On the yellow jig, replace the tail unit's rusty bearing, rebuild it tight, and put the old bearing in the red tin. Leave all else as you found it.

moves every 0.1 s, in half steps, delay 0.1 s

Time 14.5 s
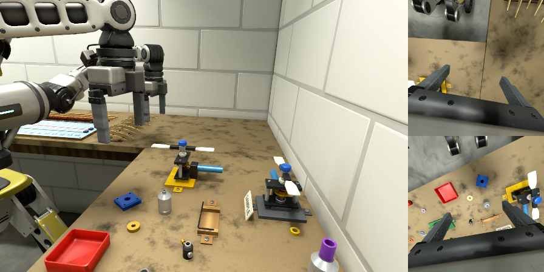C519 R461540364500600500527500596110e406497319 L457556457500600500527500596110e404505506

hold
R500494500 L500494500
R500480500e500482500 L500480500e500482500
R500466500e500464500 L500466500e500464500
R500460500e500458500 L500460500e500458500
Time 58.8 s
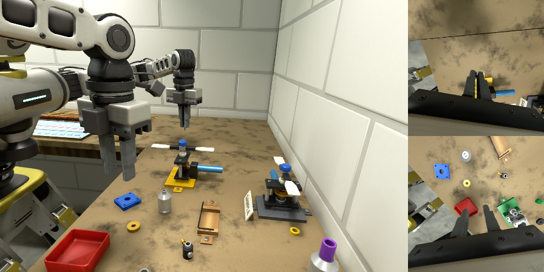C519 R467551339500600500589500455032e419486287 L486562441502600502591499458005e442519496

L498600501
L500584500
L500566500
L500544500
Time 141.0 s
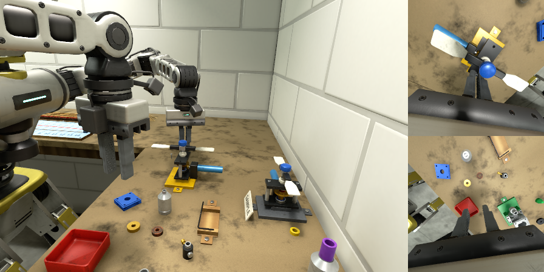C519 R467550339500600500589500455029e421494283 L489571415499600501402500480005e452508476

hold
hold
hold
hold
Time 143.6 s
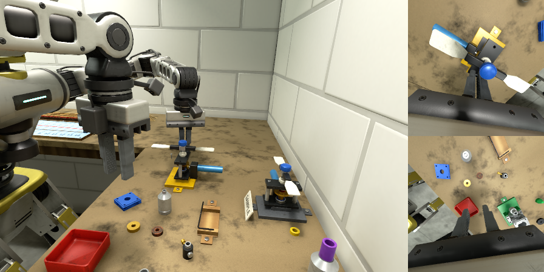C519 R467550339500600500589500455029e421494283 L489571415500600501402500480005e452510477

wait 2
L502500499496512498500
L502502499492528499500
L502502499494564500500
L502502499497598497500
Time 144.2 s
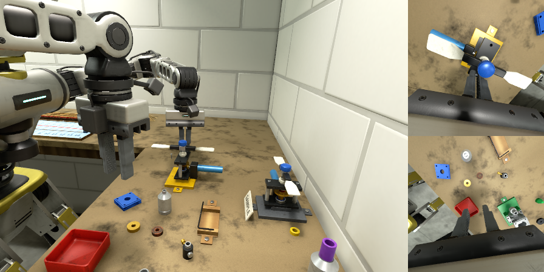C519 R467550339500600500589500455029e421494283 L489571415500600497400500496005e451511478

L500502500497612497500e501508502
L500502500499614496500
L500502500499614496500
L500502500500614497500
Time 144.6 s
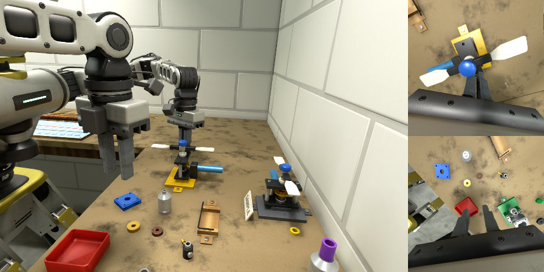C519 R467550339500600500589500455029e421494283 L489571415500600497431502572005e452513479

L500502500500614497500e503506497
L500502500499614496500
L500502500499616496500
L500502500500616497500
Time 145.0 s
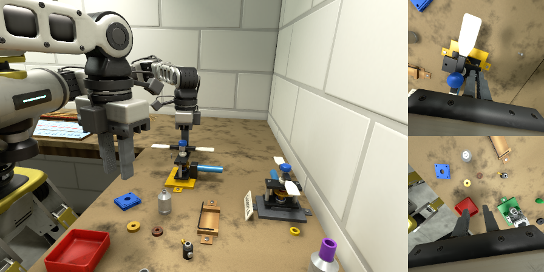C519 R467550339500600500589500455029e421494283 L489571415500600497511503599005e452515479

L500502500500614497500e502506499
L500502500499614496500
L500502500499614496500
L500502500499614496500e502506499
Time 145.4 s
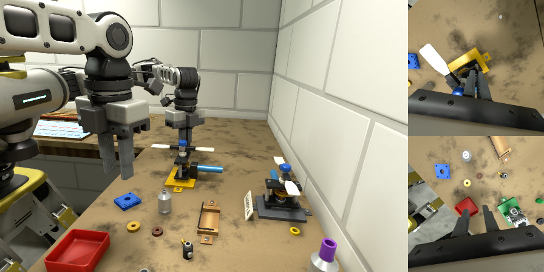C519 R467550339500600500589500455029e421494283 L489571415500600497584502555005e452518479

L500502500499614496500
L500502500499614496500
L500502500499616496500e502504499
L501502502499616496500
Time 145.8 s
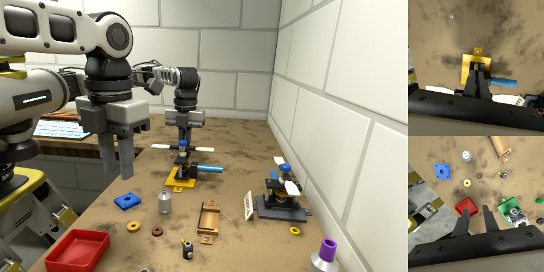C519 R467550339500600500589500455029e421494283 L489571415499600496596500471005e453520479

L501502502500614494500
L501502502500614494500
L501502502499614496500e500500500
L500502500499614496500
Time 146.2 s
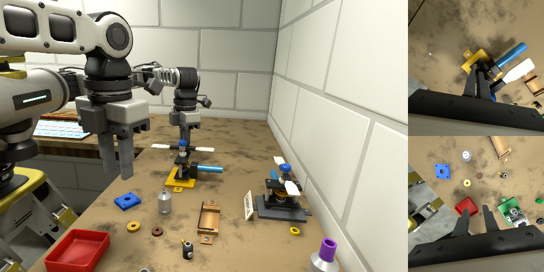C519 R467550339500600500589500455029e421494283 L488571415499600497538497408005e453521479

L500502500499614496500
L502502499499614496500
L502502499499614496500e502506499
L502502499499608496510
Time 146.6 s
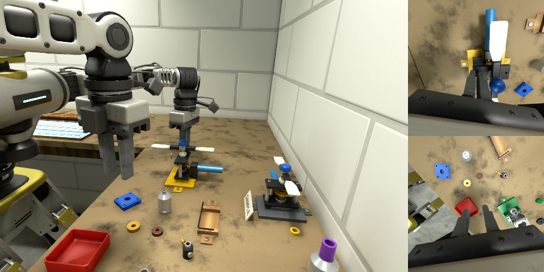C519 R467550339500600500589500455029e421494283 L488571415499600497454497411005e453522479

L502500499493566498507
L502500499487514500500
L501500502490454503500
L498500501496406508500e497494505
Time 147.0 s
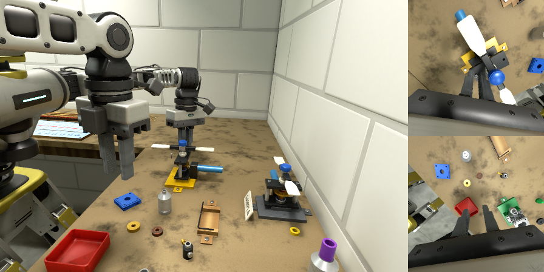C519 R467550339500600500589500455029e421494283 L489571415499600491428493431012e452524481

L499500498501386510500
L500500500502384512500
L500500500502384512500e498492501
L500500500502382512500
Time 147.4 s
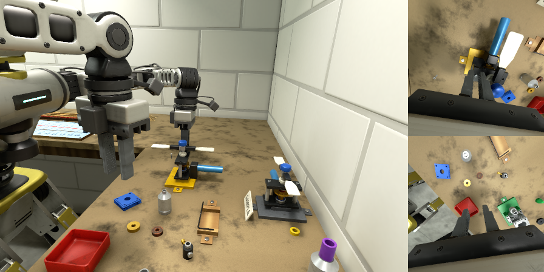C519 R467550339500600500589500454029e421494283 L489571415499600490504490401012e452523482

L500500500502382512500e498492501
L500500500502382512500
L500500500502384512500e497488503
L500500500502384512500
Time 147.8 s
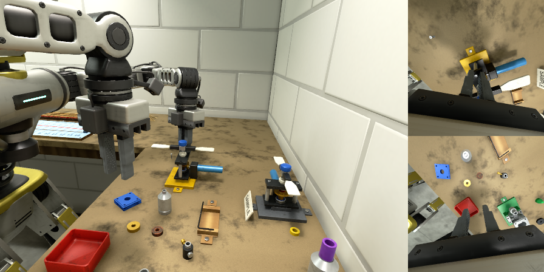C519 R467550339500600500589500455029e421494283 L489571415499600491581495442012e452521482

L500500500502382512500
L500500500502382512500
L500500500501384510500e497488503
L500500500501384510500
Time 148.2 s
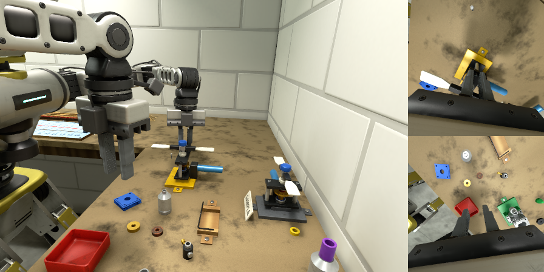C519 R467550339500600500589500455029e421494283 L489571415499600490596504527012e451520482

L500500500502382512500
L500502500500382513500e499488498
L500500500502384512500
L500500500502384512500
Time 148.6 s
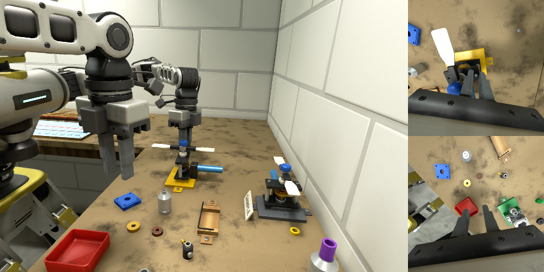C519 R467550339500600500589500455029e421494283 L489571415499600490538509592012e451517482

L500500500501382510500
L500500500501382510500e497486500
L500500500502384512500
L500500500500384513500
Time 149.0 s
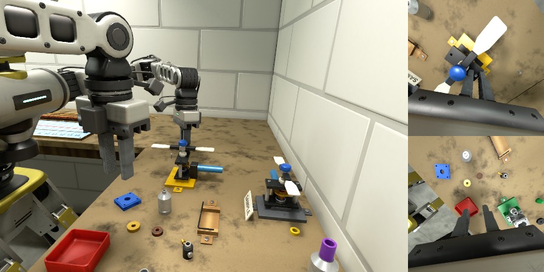C519 R467550339500600500589500455029e421494283 L489571415499600491452508587012e451515482

L500500500501382510500e497488500
L500500500502382512500
L500500500502384512500
L500500500501392510500e497484497
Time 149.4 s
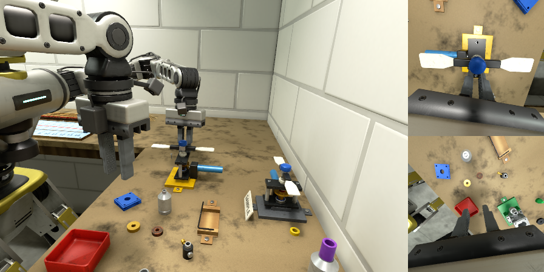C519 R467550339500600500589500455029e421494283 L489571415499600491401500516012e450513481

L500500500500432506500
hold
hold
L500500500500500500500
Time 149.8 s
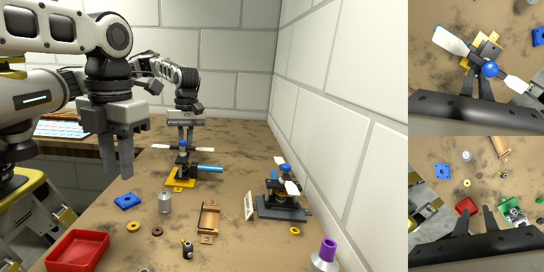C519 R467550339500600500589500455029e421494283 L489571415499600490403497476012e450510481

hold
hold
L500500500500500500488
hold
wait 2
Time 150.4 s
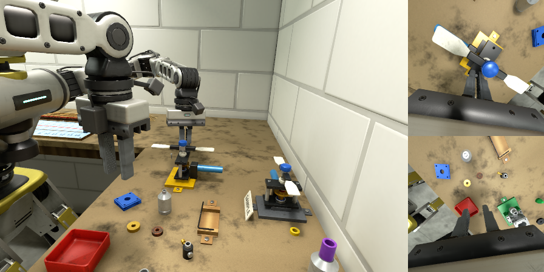C519 R467550339500600500589500455029e421494283 L489571415499600490403497475006e450510481

L500500500500508500500
L500500500500550494500
L500500500499594490500
L500500500499612490500e503510500
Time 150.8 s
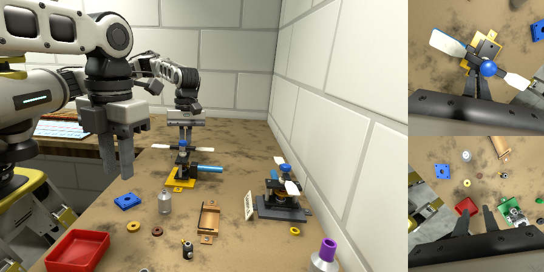C519 R467550339500600500589500455029e421494283 L489571415499600491400498492006e450511481

L500500500499616490500
L500500500498616488500
L500500500498616488500e500512506
L500500500498616488500
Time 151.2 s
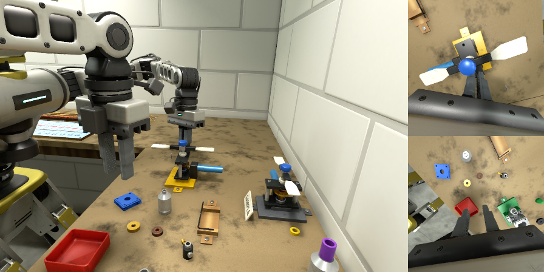C519 R467550339500600500589500455029e421494283 L489571415499600491430506571006e451514481

L500500500498616488500e501508502
L500500500498616488500
L500500500498616488500
L500500500498616488500e500510503
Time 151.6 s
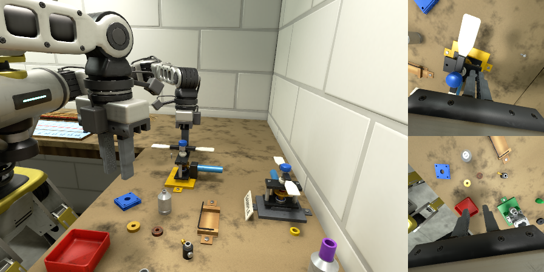C519 R467550339500600500589500455029e421494283 L489571415499600491511509599005e451516482

L500500500498616488500
L500500500498616488500
L500500500498616488500e502504499
L500500500498616488500
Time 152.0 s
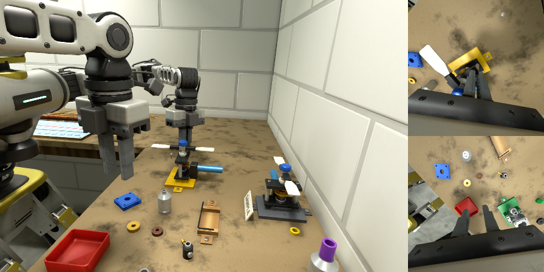C519 R467550339500600500589500454029e421494283 L489571415499600490584506553006e451519482

L500500500500616487500
L500500500500616487500
L500500500498618488500e502504499
L500500500499618490500
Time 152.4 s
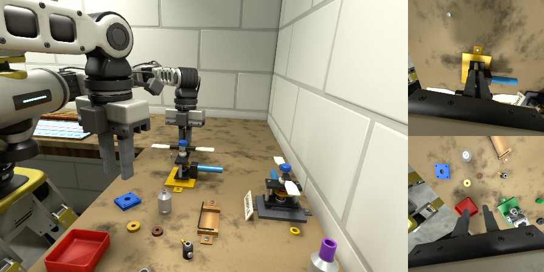C519 R467550339500600500589500455029e421494283 L489571415499600490595498468006e451521482

L500500500498616488500
L500500500498616488500e500504500
L500500500498616488500
L500500500498616488500
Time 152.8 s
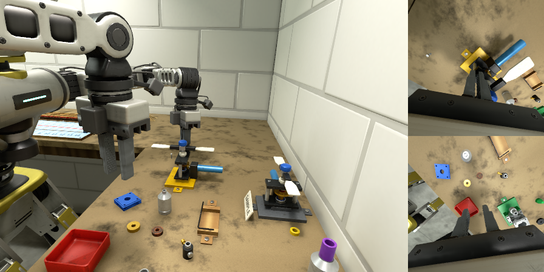C519 R467550339500600500589500455029e421494283 L489571415498600490534492406006e452522482

L500500500497616487500e498504504
L500500500497616487500
L500500500498600491510
L500500500500518500507
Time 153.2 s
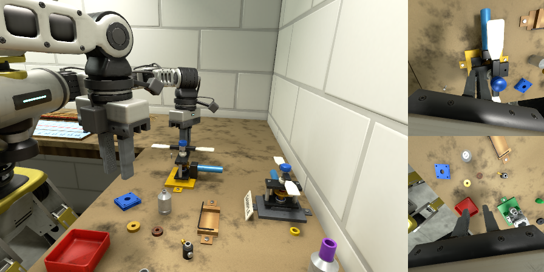C519 R467550339500600500589500455029e421494283 L489571415499600491448492415005e452523482

L500500500501430507500e498492501
L500500500501390510500
L500500500501382510500
L500500500502382512500
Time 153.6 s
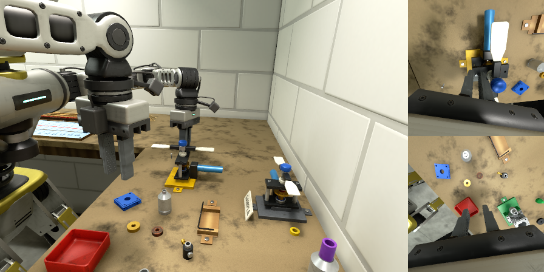C519 R467550339500600500589500455029e421494283 L489571415499600490475490404012e452523482

L500500500502384512500e498492501
L500500500502384512500
L500500500502382512500e498492501
L500500500502382512500
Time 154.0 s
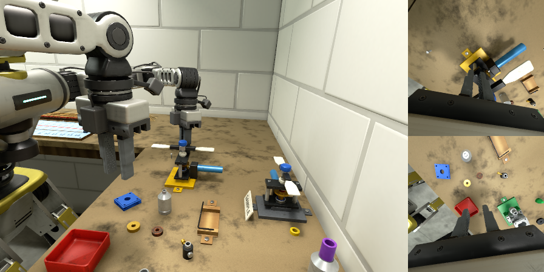C519 R467550339500600500589500455029e421494283 L489571415499600490560493421012e452522482

L500500500502384512500e497488503
L500500500501384510500
L500500500501382510500
L500500500502382512500e500492497
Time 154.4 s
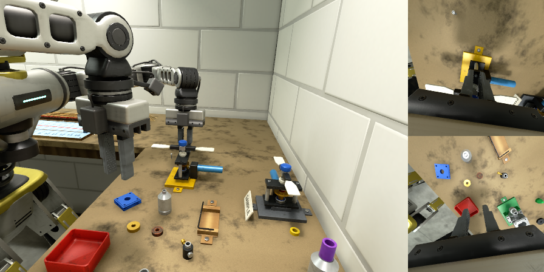C519 R467550339500600500589500455029e421494283 L489571415499600490600500498012e451520482

L500500500500382513500
L502500499500384513500e497490503
L501502502502384512500
L500500500502382512500
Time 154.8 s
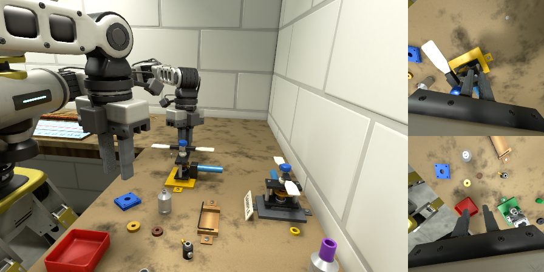C519 R467550339500600500589500455029e421494283 L489571415499600490564508577012e451518482

L498500501502382512500e497486500
L500500500502384512500
L499500498501384510500
L500500500501382510500
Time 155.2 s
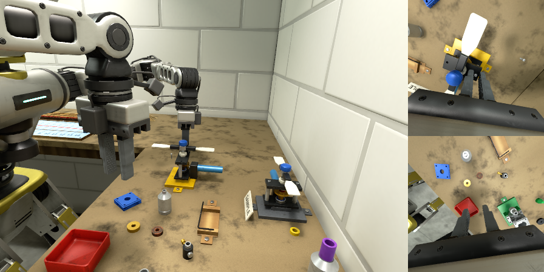C519 R467550339500600500589500455029e421494283 L489571415499600491479509597012e451515481

L500500500502382512500e497486500
L500500500500384513500
L500500500501384510500
L500500500502382512500e497484497
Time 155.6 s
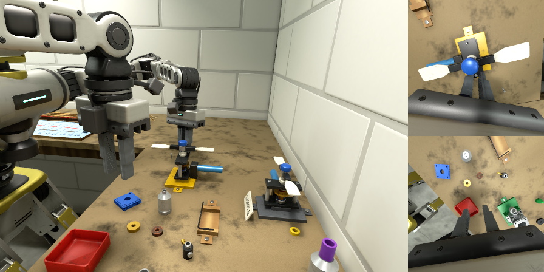C519 R467550339500600500589500455029e421494283 L489571415499600491411503545012e450513481

L500500500502390512500
L500500500501434507500
L500500500500478503500
L500500500500496500500
